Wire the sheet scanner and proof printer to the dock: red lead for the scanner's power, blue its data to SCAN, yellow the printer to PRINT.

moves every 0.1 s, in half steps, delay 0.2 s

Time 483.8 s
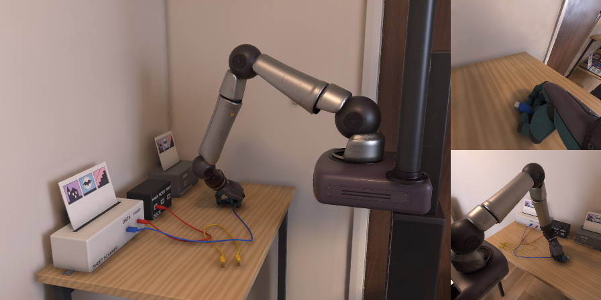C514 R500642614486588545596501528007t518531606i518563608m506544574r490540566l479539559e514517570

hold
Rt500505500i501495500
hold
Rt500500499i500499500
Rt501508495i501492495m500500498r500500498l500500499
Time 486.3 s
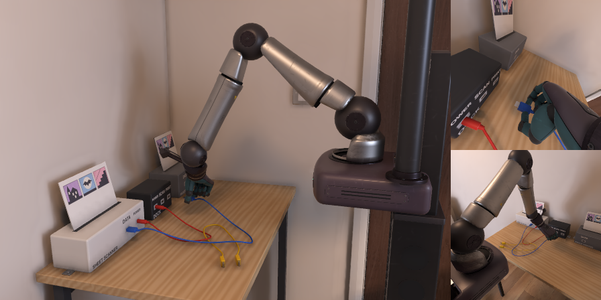C514 R468630587477597508532500595005t517533606i518561607m507545563r490543556l478542551e516504558

hold
hold
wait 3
R485502506496496500500
R469506513494492500500
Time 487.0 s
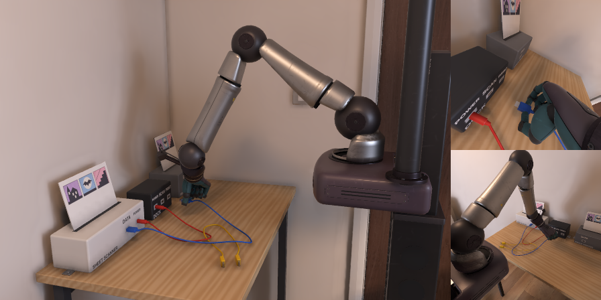C514 R467631586477597507529500596005t517533606i518561607m507545563r490543556l478542551e516505558

R451510518491488499500
R444512521489486500500
R446510520491488499500
R453508517492490501500
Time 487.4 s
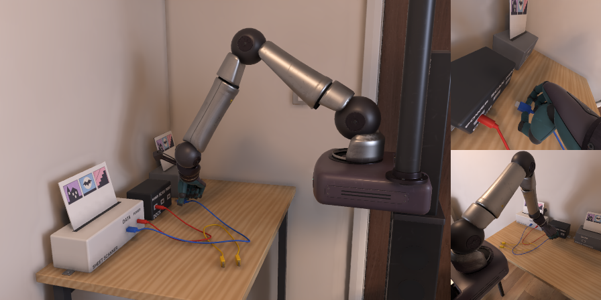C514 R461632588477597503525503597005t517533606i518561607m507545563r490543556l478542551e516506560

R464502513
R476500510
R483498505
R489500505
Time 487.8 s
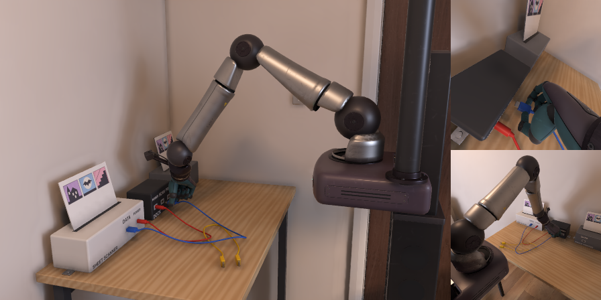C514 R454634591477597498520507598005t517533606i518561607m507545563r490543556l478542551e515510564

R493500505
R499500507
R497498503501510502500
R494498500502520506500
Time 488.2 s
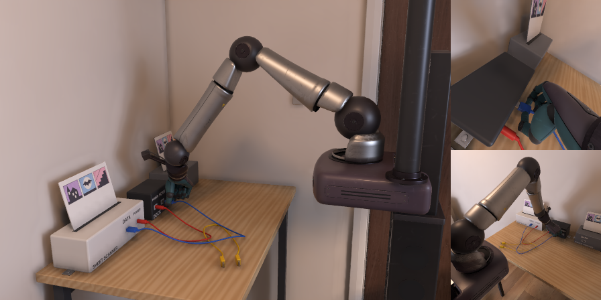C514 R452634591477597497520507598005t517533606i518561607m507545563r490543556l478542551e514512565

R490498496503530512500
R483498496504532516500t503511495i502490494r500500499
R480496498504532516500t503513494i502487492
R477496501505526513500t504515493i503486491
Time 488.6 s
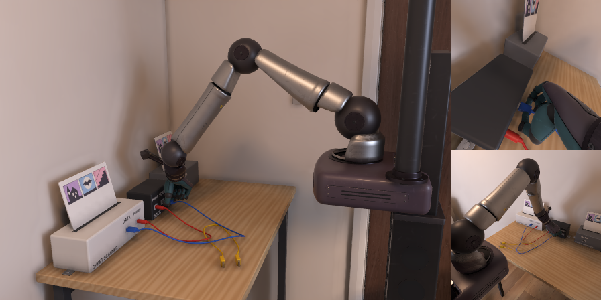C514 R451634591473596501530507595005t516533606i518561607m507545563r490543556l478542551e513513564

R475494502503518507500t504517491i503484490
R472494505502512506500t505519490i504482489
R474492506t506521488i504480487
Rt507520489
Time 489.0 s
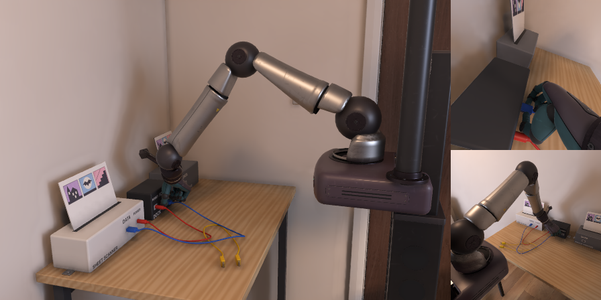C514 R449634591468595507542507590004t515534605i520561607m507545563r490543556l478542550e511515562

R482494503t507521488i504481488
hold
hold
hold
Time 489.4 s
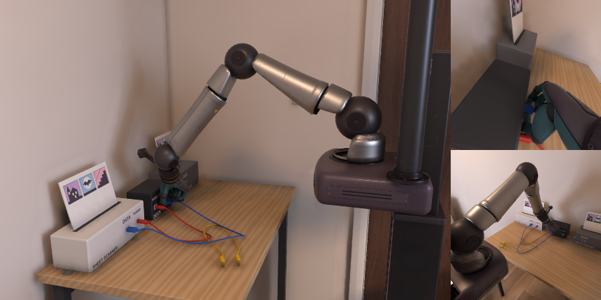C514 R448634592468594508544507589003t513535605i518561607m507545563r490543556l478542550e510517562

hold
R493496503500490500500
R499496503500484500500e505486496
R505498502500476500500
R510498502500476500500
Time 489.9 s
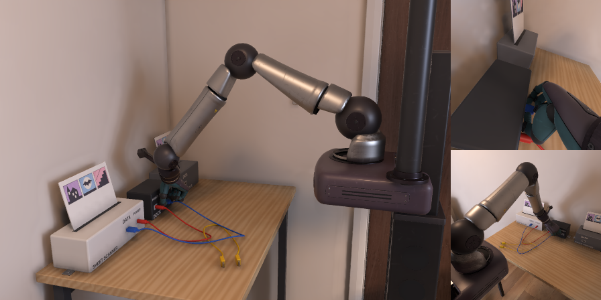C514 R448634592468594508542507590003t512535605i518561607m507545563r490543556l478542550e510517562

R509498501500482500500
R507498501
hold
Rt503517490i503484491m500500499
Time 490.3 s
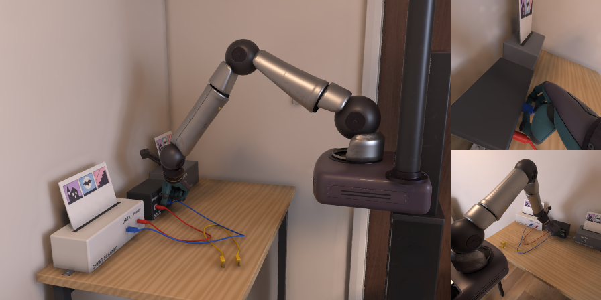C514 R448634591467594504532507594004t516534606i518561607m507545563r490543556l478542550e512514561

Rt502513493i502488494m500501498r500501499l500501499
Rt501509495i501491496
R503500501494500502500t501505498i501495499m500501500
R501502502483500505500t500501500i500499500m500499501r500499501l500499501
R503504501473500509500t500498500i500502500
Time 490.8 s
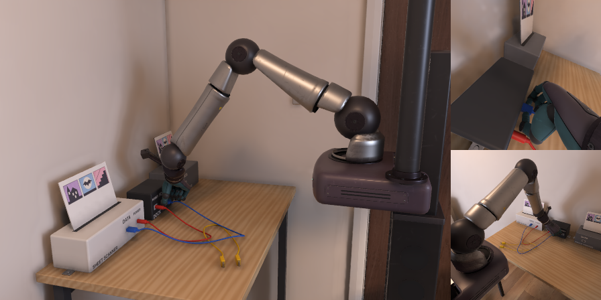C514 R448634592467594504531507595005t516534606i518561607m507546561r490544555l478542550e512513561

R507504501472500510500t500497499i500502499m500499501
R517492495477500507500t500498500
R525468487487498505500t500499500i500501500
R537448474502490504500
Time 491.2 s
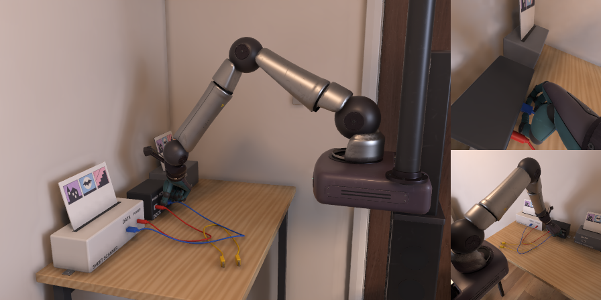C514 R449634591464593494531518593008t516531606i518563607m507545562r490543556l478541551e515512567

R548438459518480506500
R555442445529470507500
R557452440536464509500t501499500m500499505r500500503l501500501
R556464436538460508500m500499506r500499504l501498505
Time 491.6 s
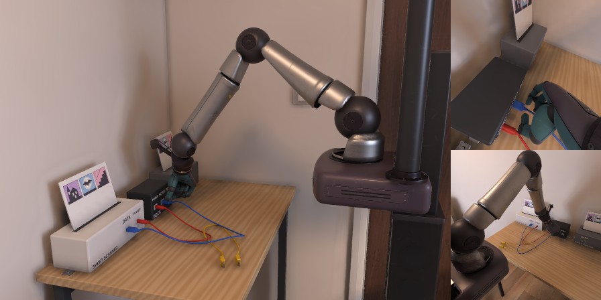C514 R453628588462592490526521594009t516530606i518564607m507545563r490543556l478541551e519504566

R554476432538458508500i499501500m500500506r500497504l501499504
R553482430536456509500t501500500m500500506r500498505l501499506
R553486424532452510500m500500505r500499505
R556490421527448513500r500501503l500499504
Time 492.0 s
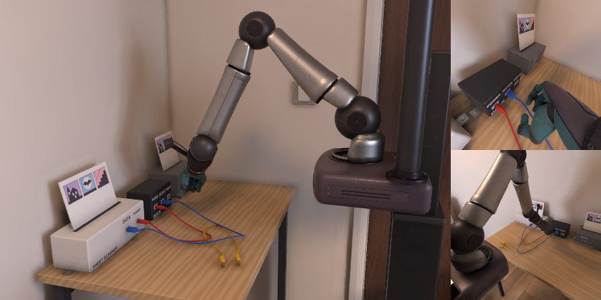C514 R462622579459591501506502600010t517529606i518564607m507544569r490541560l478540554e521496552

R557494418521444515500r500500502
R557496418515442515500m500500501r500500502
R556498416511440517500
R554500417507440517500
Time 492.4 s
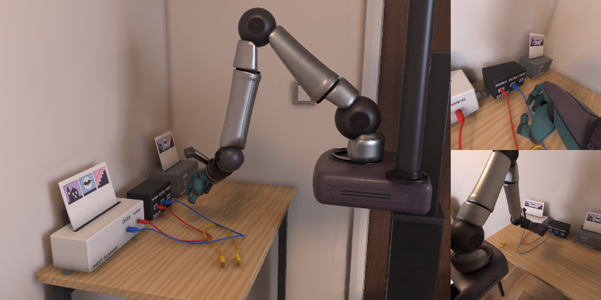C514 R470620567453588504479485597010t517529606i518565607m507544573r490540565l479539559e520495544

R555502419502438516500
R553504420497438514500
R556504421496436512500
R555506419495436509500
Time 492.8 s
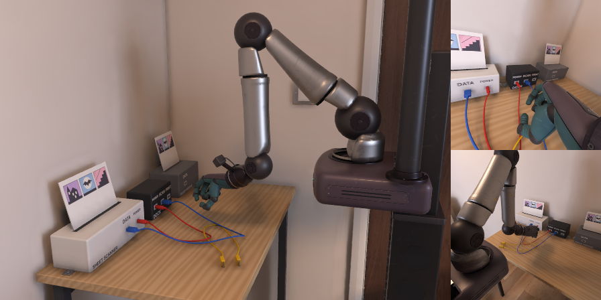C514 R478620553446584492451476584010t517529606i518565607m507543574r490540566l479539560e517498544

R556506416496434506500
R556508416497432499500
R558510415499428492500
R558512415502426484500
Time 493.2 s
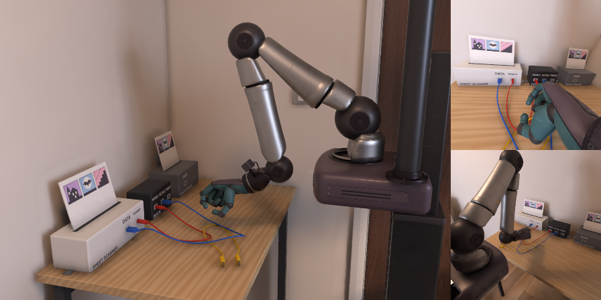C514 R486621540448581473427474563010t517529606i518565607m507543574r490540566l479539560e513504546

R556516416503426477500
R550522421506430472500
R543530430506434467500
R534534445505444470500
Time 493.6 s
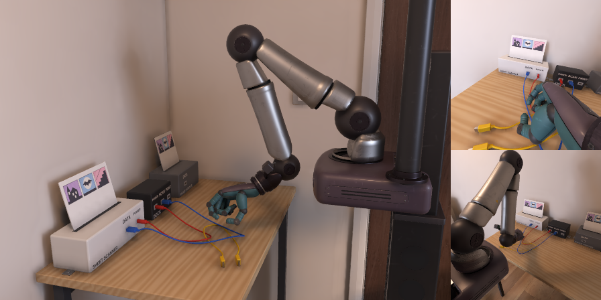C514 R496623526468584456407480530010t517529606i518565607m507543574r490540566l479539560e513504545

R523534462505456474500
R512526478503470481500e501498487
R506516489
hold
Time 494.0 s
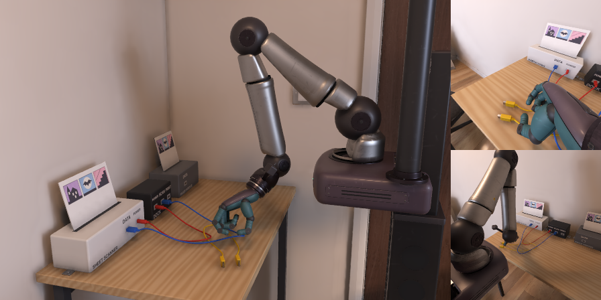C514 R503628515497588453400495498010t517529606i518565607m507543574r490540566l479539560e515500541

hold
hold
hold
hold
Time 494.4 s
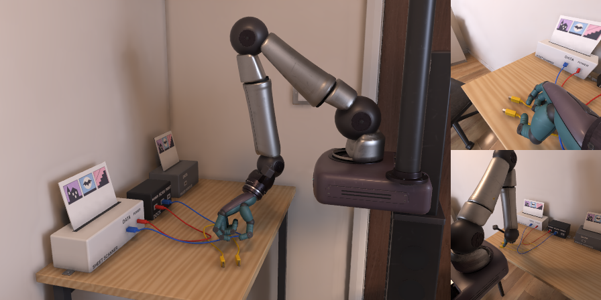C514 R504630514505588454400500491010t517529606i518565607m507543574r490540566l479539560e515500540

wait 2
R515514479497494519500t500502500i500499500
R525526461494490537500t501509497i501492497m500500498r500500498l500500498
R529536455493488551500t500504499i500497499m499500500r500500499l501500500
R525536466494490552500t501509496i502492496m500500498r500500498l501501498
R516530481494494539500t499496502i499503502m500500501r500500501l500500501
R510524492497496523500
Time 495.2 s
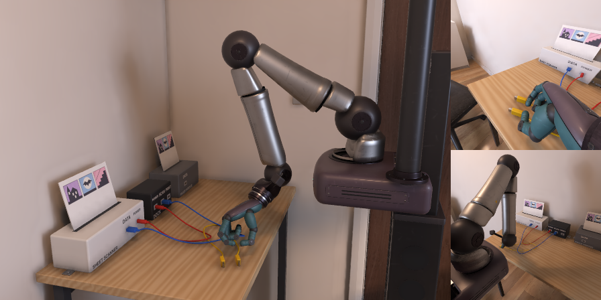C514 R506634509494587451402486487002t518535604i518560606m506543573r490540565l479539559e508512540

R501514497t500494503m500500502
R497510499
R493506499t500499500
R491504499
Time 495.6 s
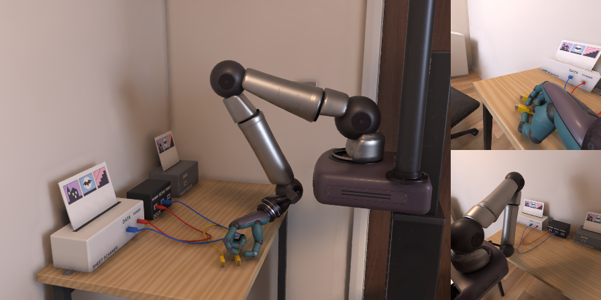C514 R507638507481584449406469484006t517532606i518563607m506543574r490540566l478539559e501528542

R488504498499500498500
R488506498500500496500i500501502
R491510499501500491500
R498512501503500486500
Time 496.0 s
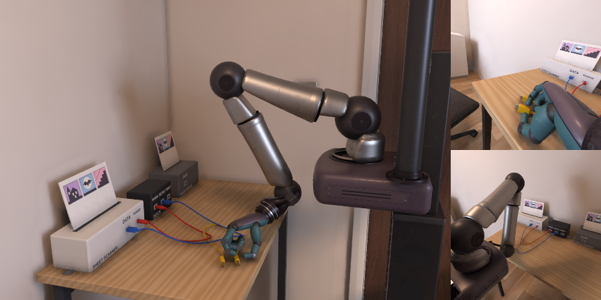C514 R505638506481584449406469484007t517531606i518563607m506543574r490540566l478539560e501528542

R505510502503500477500i500499500
R508510503506500467500
R510510502508500458500i499499500
R505512502509500453500i499499500
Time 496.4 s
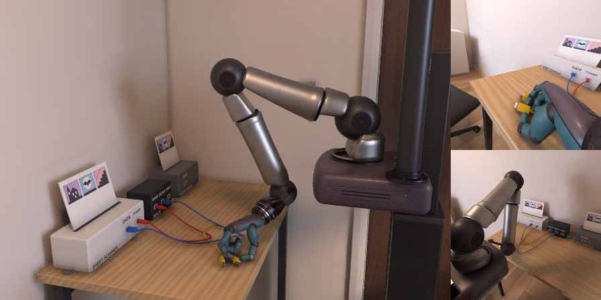C514 R504640506486585450405475484007t517531606i518564608m506543574r490540566l478539560e502525541

R505506502507500465500
Rt500499501e513468484
Ri500499500
hold
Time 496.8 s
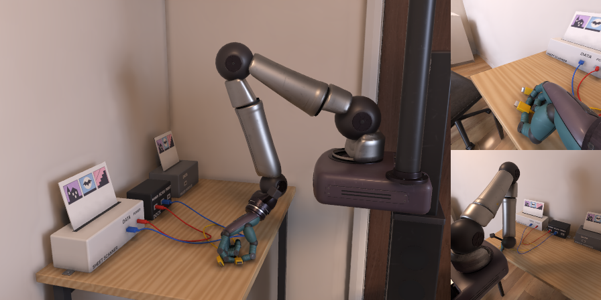C514 R506642506506588453401498483006t518532606i518563608m506543574r490540566l478539560e506515538

Ri500499500
hold
Rt500505500
hold
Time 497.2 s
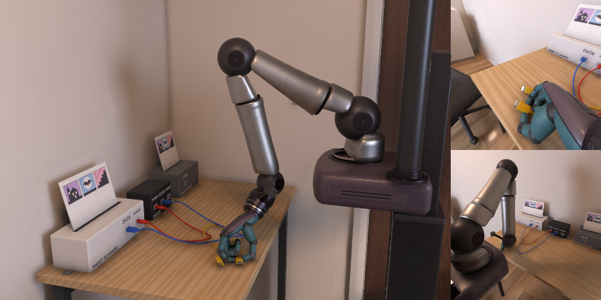C514 R506642506509588454401501483007t517531606i518563608m506543574r490540566l478539560e507513536

Rt500500499
Rt501507496i502491496m500500498r500500499l500500499
Rt502516491i503484491m500500497r500500497l501500497
Rt503522487i504480487m500500497
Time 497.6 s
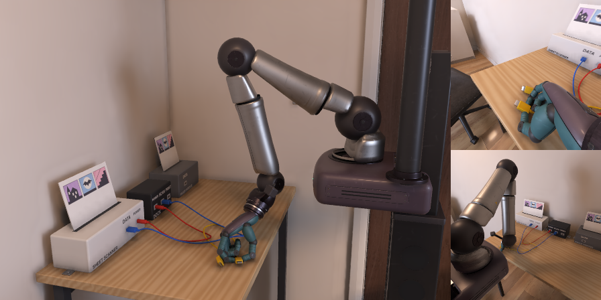C514 R506642507509588454401501483006t518533606i518563608m506543574r490540566l478539560e507513536

R503498501i504480488m500500497r500500497l501501497
R504492500t502520488m500500497r500500497l501501497
R503476501t502516492i503484492m500500497
R503454501499502498500t501512494i502488494m500500497r500500497l500500498
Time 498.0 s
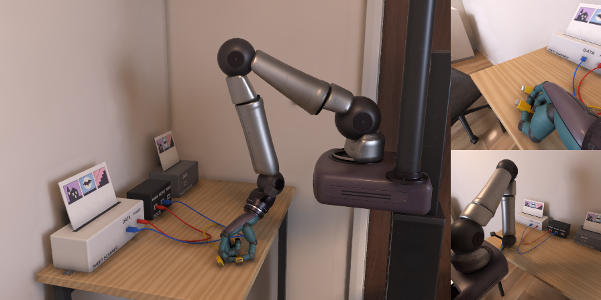C514 R506642507509588454401501483002t518535605i519561606m506543570r491540562l479540556e506513536

R508436520502510490500t501508496i502491496m500500497l500500498
R524430548506522478500m500500497r499500497l500500498
R543440584512534467500m500500497l500501498
R560464614514540462500
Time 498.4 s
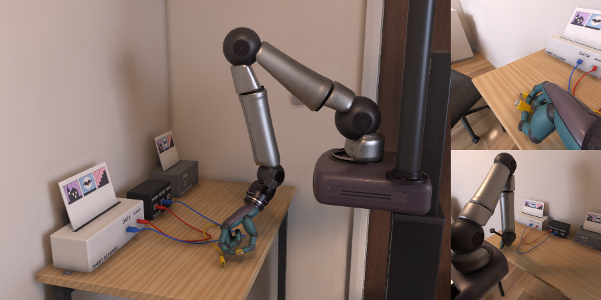C514 R507635508510588454401504486003t518534606i519561607m507544566r491540559l479540553e510507537

R567486635516540461500m500501498r500501499l500501499e559444554
R568500649516538465500t501511494i501489494e544468564
R560506657513534475500t502514493i502487493m500501499r500502499l500501499
R554508662510528487500t502516492i502485492
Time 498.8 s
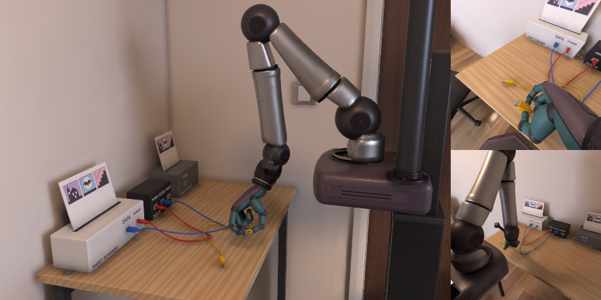C514 R515630525519589458403524507004t518534606i519561607m507544563r490540557l478541551e522492543

R539508663510526502500t502513493i501487493
R527506664514526518500t501509496i499491496r500501499
R513504653520530528500
R503502637528536532500
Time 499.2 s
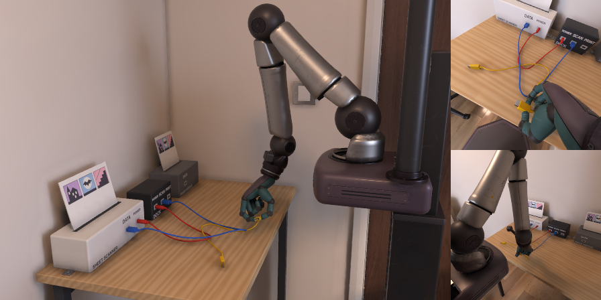C514 R523631551517590460407529524004t518534605i518561607m507545563r490542556l478542551e527491557

R492500618532542530500t502510495i502490495e485538537
R485498599535544527500t502512493i502488493
R482498583536546524500t502515492i503486492
R480498571535548522500t502517491i503484491
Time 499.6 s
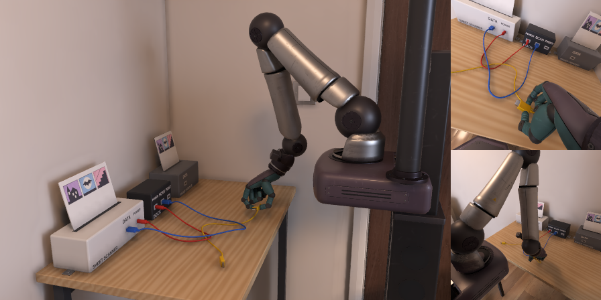C514 R522631573495596471411509545004t518534606i518561607m507545563r490543556l478542551e528496569

R481498564534548519500t503518490i504482490
R479498559533548517500t503520488i502480487
R478498557530550516500t504520488
R475498556528550516500i504481488
